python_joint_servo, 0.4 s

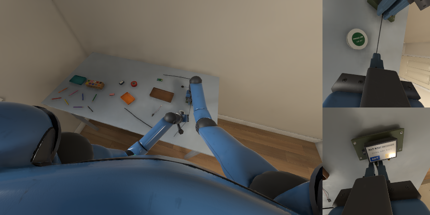R joints -10 36 58 -5 -101 16, 611 -143 837, -11 -10 -99, -11 -99 11, 15. L joints -36 1 100 13 -57 36, 469 -118 844, 44 -55 -71, -10 -81 57, 0. Torso joints 680. Base. Camera 96 12 1590, 50 9 -86, 17 -98 0
right.servo_j([-0.169, 0.630, 1.008, -0.080, -1.759, 0.279])
right.gripper.move(0.015)
left.servo_j([-0.627, 0.010, 1.740, 0.228, -0.999, 0.623])
left.gripper.move(0.000)
torso.move(0.680)
base.move(0.000, 0.000, 0.000)

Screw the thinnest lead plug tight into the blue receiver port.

right.servo_j([-0.268, 0.706, 0.835, -0.318, -1.760, 0.379])
right.gripper.move(0.000)
left.servo_j([-0.627, 0.009, 1.741, 0.230, -1.001, 0.622])
